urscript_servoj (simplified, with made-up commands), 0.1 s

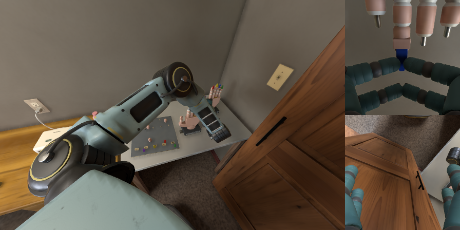R joints 161 25 -126 69 -34 115 126, 398 -191 604, 0 0 -100, 0 100 0, 112, tips 19 -66 131, 19 66 131, -19 66 131, -19 -66 131. L joints 104 3 -147 86 -131 107 -126, 590 257 257, 57 82 2, -82 57 1, 3, tips 19 9 109, 19 -10 109, -19 -6 108, -19 6 108. Torso joints 710. Base. Head 39 46. Camera 116 50 651, 54 44 -71, 63 -78 0
right: servoj([2.8042, 0.4438, -2.1966, 1.2087, -0.5939, 2.0118, 2.2005])
right: rq_move(0)
right: set_thumb([0.019, -0.066, 0.131])
right: set_index([0.019, 0.066, 0.131])
right: set_middle([-0.019, 0.066, 0.131])
right: set_ring([-0.019, -0.066, 0.131])
left: servoj([1.8220, 0.0607, -2.5651, 1.5033, -2.2859, 1.8606, -2.1954])
left: rq_move(249)
left: set_thumb([0.019, 0.009, 0.109])
left: set_index([0.019, -0.010, 0.109])
left: set_middle([-0.019, -0.006, 0.108])
left: set_ring([-0.019, 0.006, 0.108])
set_torso([0.710])
set_base([0.000, 0.000, 0.0000])
set_head([0.6818, 0.7944])

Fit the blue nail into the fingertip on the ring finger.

right: servoj([2.8037, 0.4428, -2.1965, 1.2075, -0.5937, 2.0122, 2.2004])
left: rq_move(244)
left: set_thumb([0.019, 0.011, 0.109])
left: set_index([0.019, -0.012, 0.109])
left: set_middle([-0.019, -0.008, 0.108])
left: set_ring([-0.019, 0.008, 0.108])
set_base([0.000, 0.000, 0.0002])
set_head([0.6793, 0.7939])
